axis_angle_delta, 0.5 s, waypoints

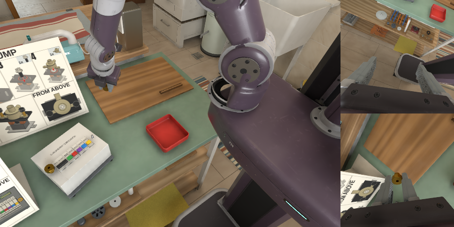R 256 -577 947, -7 -36 -93, -71 67 -21, 24. L 315 208 1030, 9 -63 -77, -98 -20 6, 94. Base. Camera 430 30 1489, -41 -52 -75, -82 57 5

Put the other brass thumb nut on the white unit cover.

right position: 4.6 4.8 0.8; rotation: 0.58 0.08 0.81 30.5; gripper: 0.0
left position: 0.0 0.0 0.0; rotation: 0.44 -0.90 -0.06 0.1
